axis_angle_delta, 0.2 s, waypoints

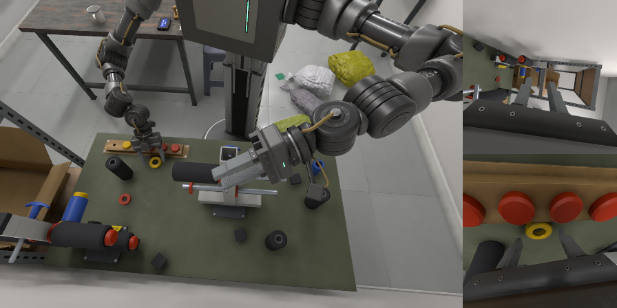R 528 -175 32, 41 27 -87, -55 83 0, 71. L 646 223 511, 63 -71 -30, 3 -36 93, 32. Base. Camera 771 290 884, -42 -17 -89, -38 92 0

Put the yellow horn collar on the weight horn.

right position: 0.0 0.1 -1.4; rotation: 0.47 -0.88 0.01 0.2
left position: 0.0 0.0 0.0
base: 0.0 0.0 0.0
